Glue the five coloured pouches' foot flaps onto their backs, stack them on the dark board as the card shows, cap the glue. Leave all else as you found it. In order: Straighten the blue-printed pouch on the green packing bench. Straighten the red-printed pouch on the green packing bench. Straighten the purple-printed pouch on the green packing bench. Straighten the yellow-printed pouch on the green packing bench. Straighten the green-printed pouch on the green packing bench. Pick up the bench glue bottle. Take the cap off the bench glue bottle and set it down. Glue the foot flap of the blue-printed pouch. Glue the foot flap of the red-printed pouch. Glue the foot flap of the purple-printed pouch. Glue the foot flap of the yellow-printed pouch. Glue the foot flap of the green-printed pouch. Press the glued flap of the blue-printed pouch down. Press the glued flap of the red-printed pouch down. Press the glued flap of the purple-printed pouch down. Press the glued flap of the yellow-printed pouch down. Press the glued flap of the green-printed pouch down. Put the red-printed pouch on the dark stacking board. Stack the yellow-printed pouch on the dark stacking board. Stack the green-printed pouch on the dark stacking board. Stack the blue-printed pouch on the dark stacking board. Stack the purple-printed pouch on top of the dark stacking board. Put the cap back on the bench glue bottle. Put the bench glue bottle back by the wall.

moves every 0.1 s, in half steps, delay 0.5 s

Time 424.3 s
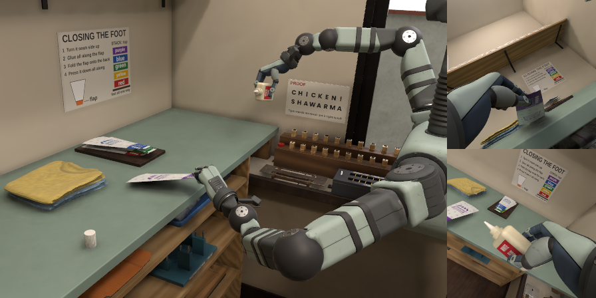C520 R534571582480591464412500548023t511517605i518553606m503553606r489553603e637526572 L490615512449534579537592485000t512466606i514455606m505463559r492466553e542606408

L453414514500496498500
L449418507500494500500
L447426487500484500500
L447436467500474500500
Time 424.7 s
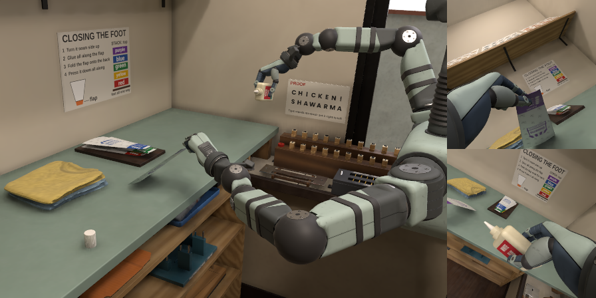C520 R534571582480591464412500548023t511517605i518553606m503553606r489553603e637526572 L483594514452541577545587481000t512466606i514454606m505463559r492466553e541595406

L450448453500468500500e497486508
L454460450500468500500
L473478467500478500500
L493490489
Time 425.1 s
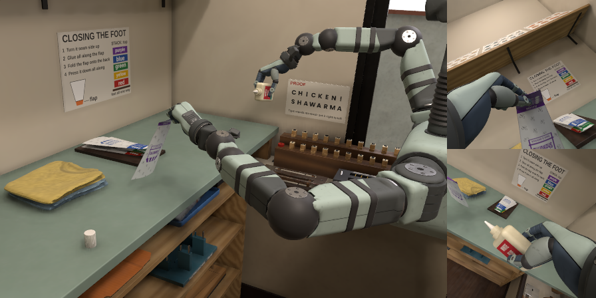C520 R534571582480591464412500548023t511517605i518553606m503553606r489553603e637526572 L472576517450542575547587483000t512466606i514454606m505463559r492466553e538587411

hold
Rt503516497
hold
hold
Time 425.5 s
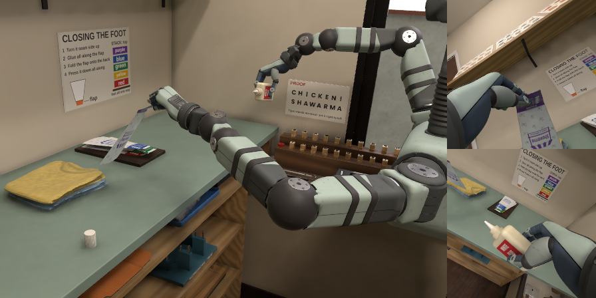C520 R534571582480591464412500548023t511517605i518553606m503553606r489553603e638526572 L460567507435542563550586493000t512466606i514454606m505463559r492466553e538583413

hold
hold
hold
hold
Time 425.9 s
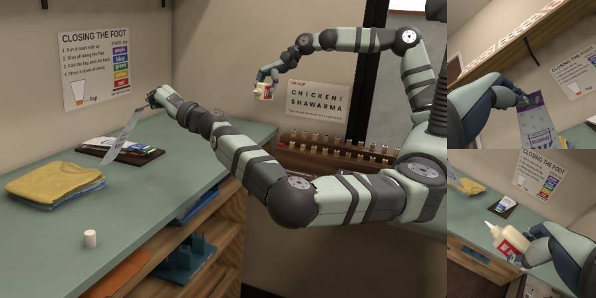C520 R534571582480591464412500548023t512518605i518554606m503553606r489553603e638526572 L460566506434542562550587494000t512466606i514454606m505463559r492466553e538582413

hold
hold
hold
hold
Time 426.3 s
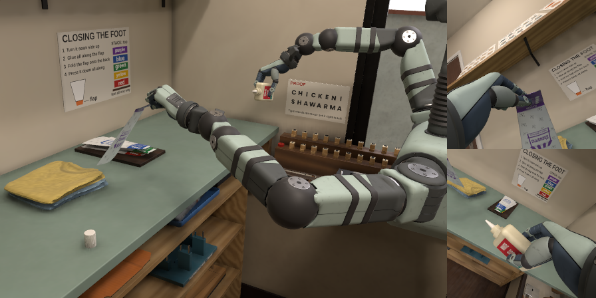C520 R534571582480591464412500548023t513518605i518554606m503553606r489553603e637526572 L460566506434542562550587494000t512466606i514454606m505463559r492466553e538583413

B502500498
B509502492
B520504483
Rt500515496 B531506474
B540507466
B546508461
